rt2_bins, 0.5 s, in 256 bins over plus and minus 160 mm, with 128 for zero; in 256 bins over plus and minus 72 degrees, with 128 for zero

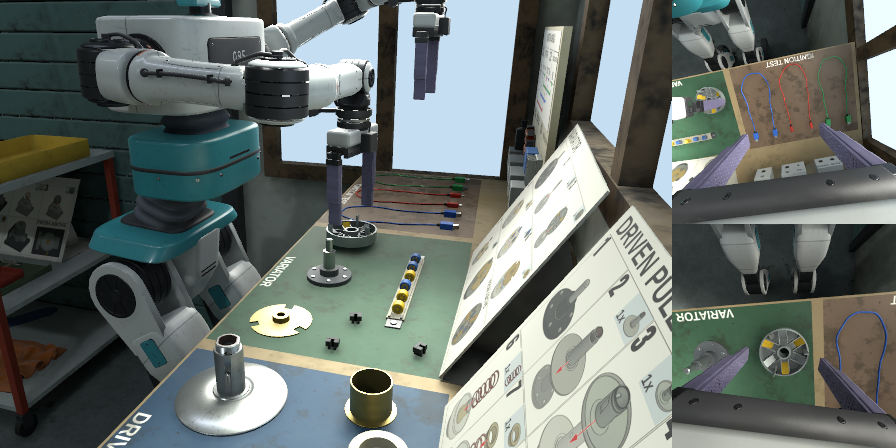R 374 22 873, 0 -1 -100, 18 98 -1, 128. L 460 300 1081, 0 0 -100, 0 100 0, 128. Base. Camera 680 -951 1217, -31 89 -35, 94 33 0

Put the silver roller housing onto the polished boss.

0 128 128 119 128 128 128 0 128 128 128 128 128 128 0 128 128 128
